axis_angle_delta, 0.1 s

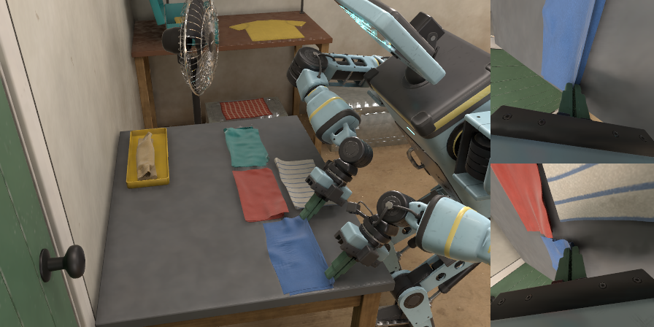R 482 127 782, 63 13 -77, -78 0 -63, 2. L 483 340 780, 64 1 -77, -77 0 -64, 2. Base. Camera 789 1066 1554, -13 -84 -53, -99 17 -2

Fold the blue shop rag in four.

right position: -0.2 -0.1 0.3; gripper: 1.2
left position: -0.1 -0.1 0.4; rotation: 0.45 -0.89 0.00 0.6; gripper: 1.2
base: 0.0 0.0 0.0
